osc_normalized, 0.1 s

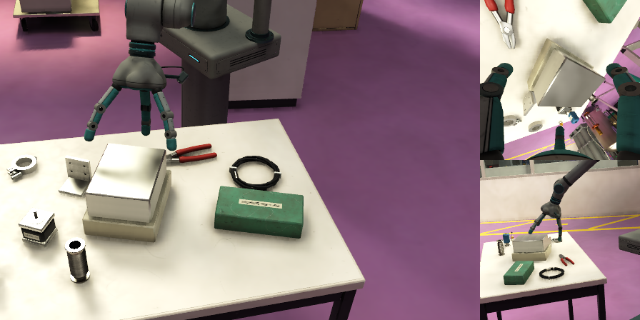R 533 433 156, 33 33 -88, 62 63 47, 184, tips 0 -107 179, 91 52 179, -92 52 179. Camera 1053 1355 935, -53 -57 -62, -77 64 7

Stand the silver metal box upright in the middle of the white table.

[-0.027, -0.027, 0.076, 0.000, 0.000, 0.000, -1.00, 0.000, 0.000, 0.000, 0.000, 0.000, 0.000, 0.000, 0.000, 0.000]
